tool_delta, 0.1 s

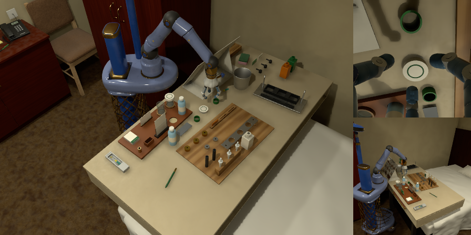R 143 1364 1412, -1 100 -1, 7 -1 -100, 53, tips 0 -35 146, 30 17 147, -30 17 147. Base. Camera 2332, -4 74 67, 100 5 0

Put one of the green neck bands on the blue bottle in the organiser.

R531477511502501481501t500500500i500500500m500500500 B500500500
